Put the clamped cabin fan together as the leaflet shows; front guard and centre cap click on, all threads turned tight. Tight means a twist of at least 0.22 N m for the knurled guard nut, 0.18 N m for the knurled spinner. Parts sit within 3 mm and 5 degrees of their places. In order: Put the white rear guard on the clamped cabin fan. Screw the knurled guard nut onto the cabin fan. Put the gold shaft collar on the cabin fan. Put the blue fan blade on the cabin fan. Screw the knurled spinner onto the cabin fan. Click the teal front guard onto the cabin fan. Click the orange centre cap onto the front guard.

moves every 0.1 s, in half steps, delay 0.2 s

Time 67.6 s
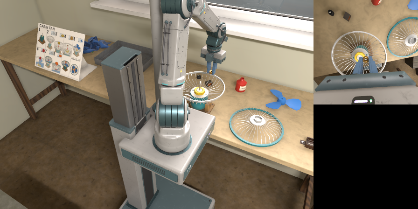C542 R558689519500600501578500437017e515578463

R470528493
R489514497
R497504500
R500502500
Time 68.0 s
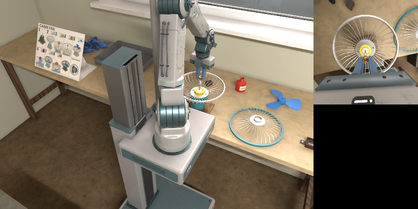C542 R550694517500600500578500437017e513578462

hold
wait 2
R500502500
R500506500
R500508500e508502503
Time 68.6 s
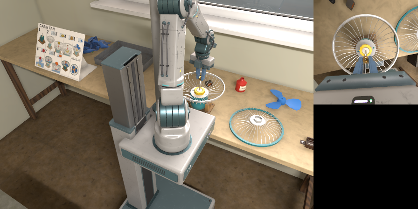C542 R549695517500600500578501437017e513578463

R500508500e513502501
R501510499e511502503
R500510500
R500512500
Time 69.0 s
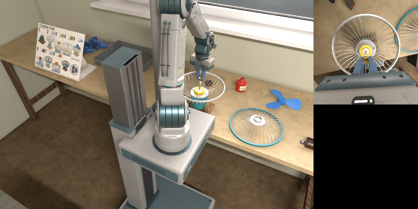C542 R550696517500600500578500437017e514578463

R500512500
R499512499
R499510499
R500508500
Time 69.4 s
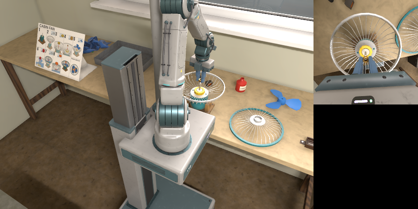C542 R550699517500600500578500437017e515579465

hold
hold
hold
R500522500
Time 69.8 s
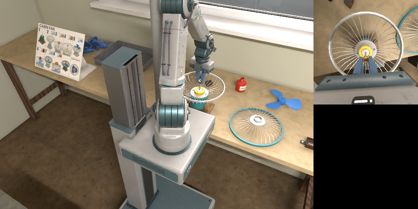C542 R550700517500600500578500437017e516579466

R500546500e520514528
R499558499
R500550497
R500534497
R500522500
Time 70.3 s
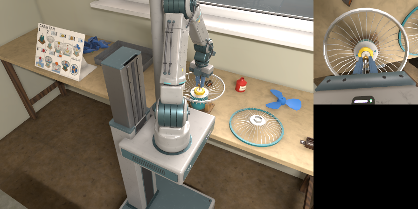C542 R550707517500600500578500437017e518581470

hold
hold
hold
R500506497
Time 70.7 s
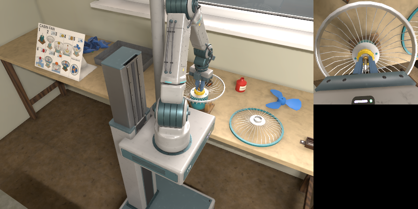C542 R550712517500600500578500437017e520583474

R500508497
R500500500
hold
hold
hold
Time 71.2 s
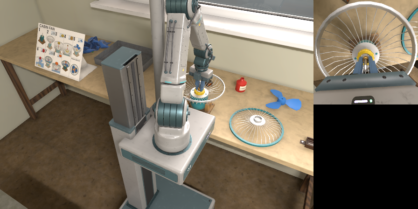C542 R550712517500600501578500437017e520583474

hold
hold
R501500499500500500517
hold
hold
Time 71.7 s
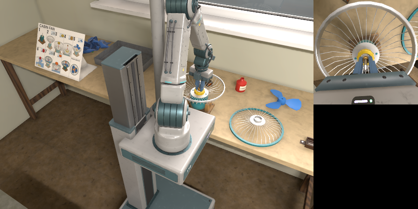C542 R550712517500600500578500437017e520583474

hold
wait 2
R499468499
R500436500
R504406501501498499500
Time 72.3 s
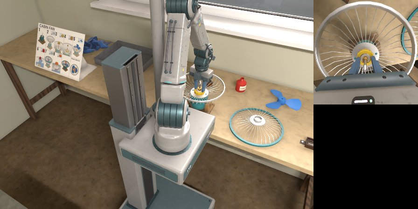C542 R550712517500600500578500437034e520583474

R513402501501498499524
R544420502501496499500
R576450500501496499500
R605486503503496497500
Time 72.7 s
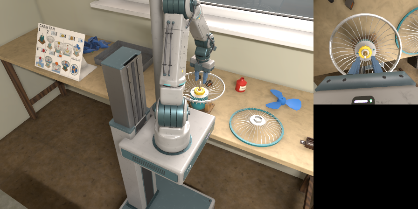C542 R551694517501600501578501438054e517577460

R615510505503496497500e539520540
R617528502504494496500e548528548
R617534502504494496500e556532548
R616538503506494497500e565536543
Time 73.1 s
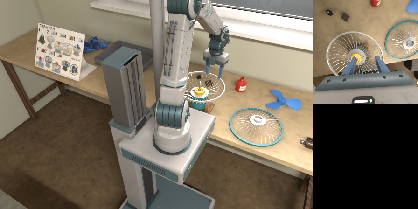C542 R572692517502600503580500441058e525580466

R615538505506494497500
R613540503507492496500
R615538502506492494500
R615538502506494494500
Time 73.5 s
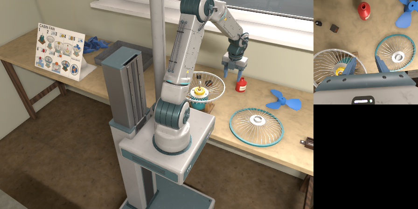C542 R592698518503600506583501444058e535586472

R615538505507494496500
R615540505507494496500
R615538502507494496500
R613540503506494497500e576568509
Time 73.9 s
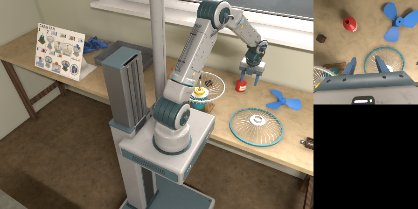C542 R618707518506599510586500449058e556599477

R613540503506494497500e575576507
R612544505506494497500
R610548506506494497500
R603558508504496496500
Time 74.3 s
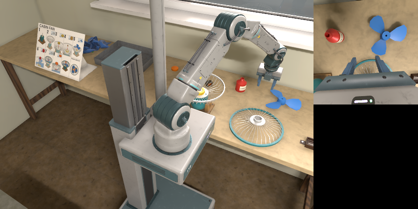C542 R642715518507599514588500452058e572614478

R592568510504496496500
R565568512
R540562512
R517540509501500499500
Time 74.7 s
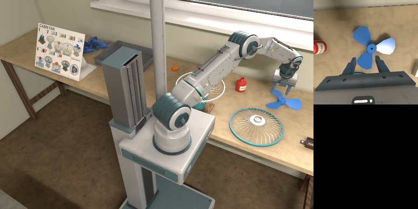C542 R660725519508598516589500455058e582630477

R504520504
hold
R499500501
hold
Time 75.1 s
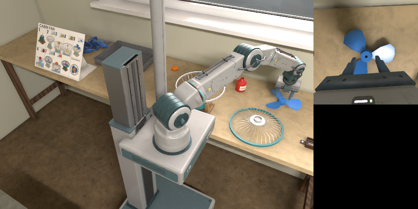C542 R665734521509598517590500456058e587641477

hold
hold
hold
R500504500
R501508501
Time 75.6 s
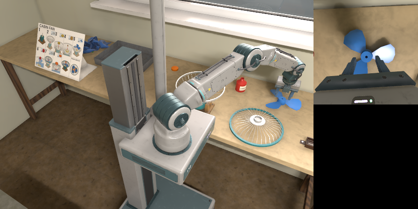C542 R665734521509598517590500456058e587642477

R503510503
R503508503
R501508501
R501508501
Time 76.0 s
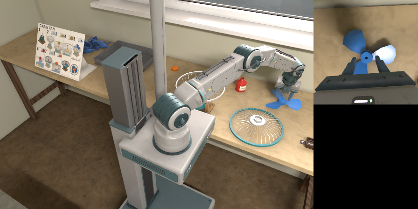C542 R666736522509598517590500456058e587643478

R501510501
R501508501
R500506500
R500504500
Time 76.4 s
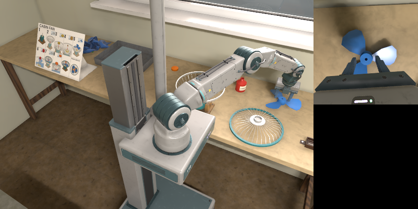C542 R666738522509598517590500456058e588645478

R500502500501500499460
R500500500501500499460
R500498500500500500460
R500500500500500500490
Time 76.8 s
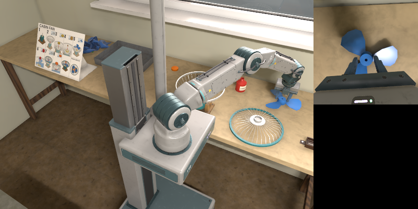C542 R666738522509598518590500456040e588645478

R500500500500500500490
R500498500500500500490
hold
hold
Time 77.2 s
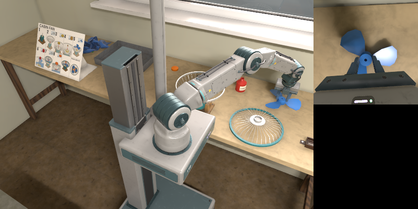C542 R666738522509598518590500456040e588645478

hold
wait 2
R496470493
R489440489
R477408486
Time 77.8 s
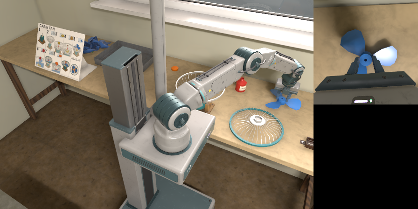C542 R666738522509598517590500456040e588646478

R462400484e460402494
R446398486500502500500e449392494
R432404488e441392491
R422414490e435398488
